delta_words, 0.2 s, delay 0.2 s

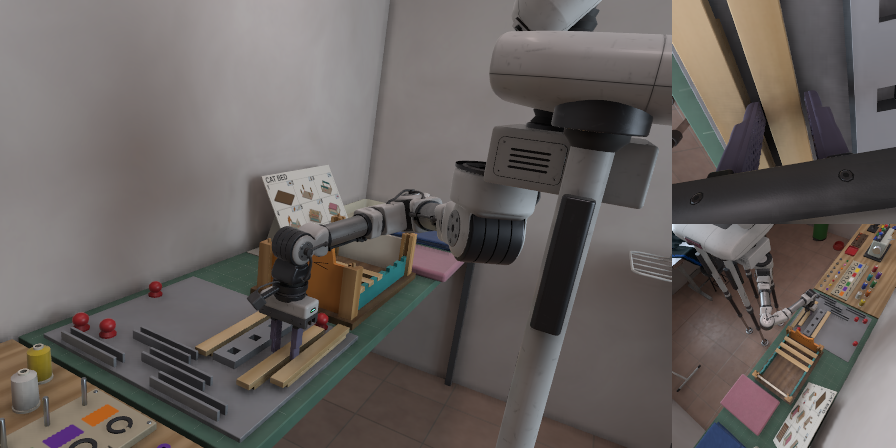R -50 524 880, 0 100 0, -87 0 49, 35. Base. Camera 1318, 3 27 96, 99 -10 0

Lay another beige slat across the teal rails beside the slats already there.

R down 8 tipaway 0 B500500500
